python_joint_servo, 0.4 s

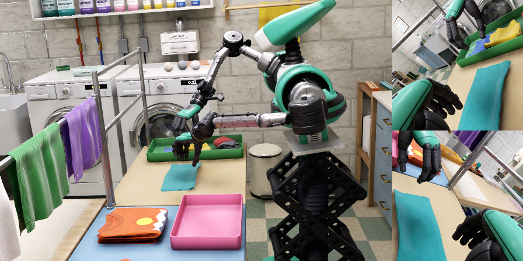R joints 130 37 -131 120 53 -21 66, 473 6 123, 15 18 -97, 66 71 23, 43, tips 15 18 125, 21 75 126, 4 76 126, -13 76 122, -28 78 109. L joints -52 95 49 122 110 -33 -33, 453 220 108, 19 -16 -97, -55 80 -24, 44, tips 15 -17 125, 21 -76 126, 4 -76 125, -13 -76 122, -27 -79 109. Torso joints 257. Base. Camera 330 1751 675, 6 -96 -29, -100 -4 -8
right.servo_j([2.275, 0.641, -2.285, 2.098, 0.933, -0.366, 1.149])
right.gripper.move(0.043)
right.move_thumb(0.015, 0.018, 0.125)
right.move_index(0.021, 0.075, 0.126)
right.move_middle(0.004, 0.076, 0.126)
right.move_ring(-0.013, 0.076, 0.122)
right.move_little(-0.028, 0.078, 0.109)
left.servo_j([-0.899, 1.652, 0.859, 2.131, 1.915, -0.581, -0.581])
left.gripper.move(0.044)
left.move_thumb(0.015, -0.017, 0.125)
left.move_index(0.021, -0.076, 0.126)
left.move_middle(0.004, -0.076, 0.125)
left.move_ring(-0.013, -0.076, 0.122)
left.move_little(-0.027, -0.079, 0.109)
torso.move(0.257)
base.move(0.000, 0.000, 0.000)

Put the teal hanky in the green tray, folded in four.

right.servo_j([2.247, 0.535, -2.296, 1.905, 1.569, -0.243, 0.447])
right.gripper.move(0.048)
right.move_thumb(0.015, 0.015, 0.124)
right.move_index(0.021, 0.078, 0.126)
right.move_middle(0.004, 0.079, 0.126)
right.move_ring(-0.013, 0.079, 0.122)
right.move_little(-0.028, 0.081, 0.109)
left.servo_j([-0.891, 1.724, 0.853, 2.107, 1.997, -0.623, -0.715])
left.gripper.move(0.048)
left.move_thumb(0.015, -0.015, 0.125)
left.move_index(0.021, -0.078, 0.126)
left.move_middle(0.004, -0.079, 0.125)
left.move_ring(-0.013, -0.079, 0.122)
left.move_little(-0.027, -0.081, 0.109)
torso.move(0.255)
